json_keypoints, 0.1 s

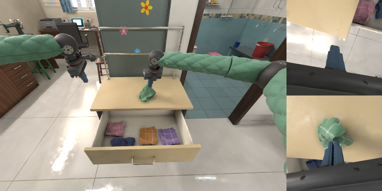R 808 -41 912, 17 14 -98, 25 -96 -10, 2. L 707 328 1013, 24 1 -97, -97 -3 -24, 0. Base. Head 0 39. Camera 149 2 1363, 77 0 -64, 0 -100 0
{"right": {"points": [787.7, -57.8, 1028.7, 805.0, -30.2, 912.7, 810.3, -51.0, 910.5]}, "left": {"points": [677.9, 326.7, 1129.4, 697.3, 327.3, 1010.6, 716.7, 327.9, 1015.4]}, "base": [0.0, 0.0, 0.000], "head": [0.002, 0.680]}

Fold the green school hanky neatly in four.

{"right": {"points": [794.3, -69.0, 1016.8, 809.5, -38.4, 901.0, 816.1, -62.2, 898.3]}, "left": {"points": [678.0, 327.1, 1129.2, 697.5, 327.6, 1010.3, 716.8, 328.2, 1015.2]}}
